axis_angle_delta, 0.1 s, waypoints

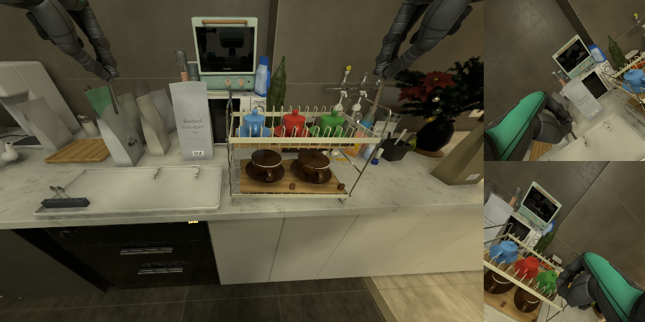R 434 -235 443, 37 0 -93, 93 -1 37, 0, tips 15 38 124, 24 50 125, 6 51 125, -10 43 55, -22 42 50. L 439 226 438, 37 0 -93, -93 1 -37, 0, tips 16 -40 124, 24 -51 126, 7 -53 125, -10 -43 56, -22 -42 51. Base. Head 0 30. Camera 137 -1 472, 81 0 -58, 0 -100 0

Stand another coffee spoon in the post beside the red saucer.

right position: -0.1 0.2 0.0; rotation: -0.99 0.07 -0.12 0.1; thumb: 0.1 1.1 -0.4; index: -0.2 -0.6 -0.2; middle: 0.0 -0.4 -0.2; ring: 0.0 0.0 0.0; little: 0.1 -0.1 0.1
left position: 0.1 0.1 0.0; rotation: -0.59 0.70 0.40 0.7; thumb: 0.3 -1.6 -0.6; index: -0.3 0.9 -0.3; middle: -0.1 0.8 -0.4; ring: 0.1 0.1 0.0; little: 0.1 0.1 0.0
base: -0.1 -6.7 -0.3
head: 0.6 0.8
